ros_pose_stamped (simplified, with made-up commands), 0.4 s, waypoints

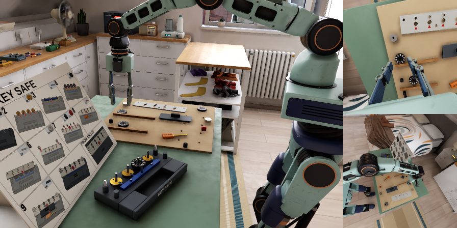R 695 77 67, 0 -1 -100, -95 -31 0, 51. Base. Camera 120 995 476, 33 -86 -40, -92 -38 5
pose: {position: {x: 0.6946, y: 0.0765, z: 0.0673}, orientation: {x: 0.809, y: -0.587, z: 0.002, w: 0.002}}
gripper: {position: 0.0512}
base: {forward: 0.0000, left: 0.0000, turn_left: 0.000}

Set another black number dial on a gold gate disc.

pose: {position: {x: 0.6939, y: 0.0739, z: 0.0315}, orientation: {x: 0.808, y: -0.589, z: 0.004, w: 0.001}}
base: {forward: 0.0001, left: 0.0000, turn_left: 0.000}
